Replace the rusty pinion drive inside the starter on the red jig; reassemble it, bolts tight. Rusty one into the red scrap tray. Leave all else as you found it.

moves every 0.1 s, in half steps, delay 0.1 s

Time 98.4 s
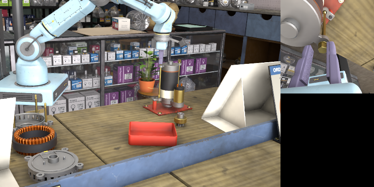C517 R524579619500600500483500401024e453508653

hold
R501500502
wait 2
R501500502500500500476
hold
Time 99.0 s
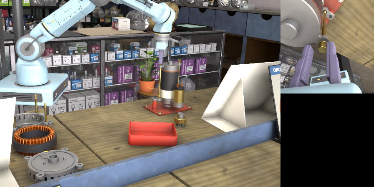C517 R524578619500600500482500402024e453508653

hold
hold
hold
hold
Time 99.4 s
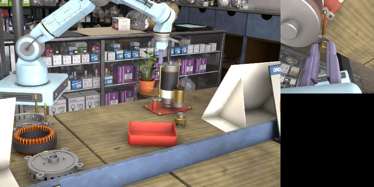C517 R524578619500600500482500402012e453509653

R500500503500504500500
R500500503502516499500
R500500503502532499500
R498500504500550500500
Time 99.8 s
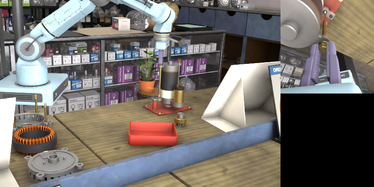C517 R524578619500600500473500404012e453509654

R498500504500552500500
R500500503500540500500
R500500503500524500500
hold
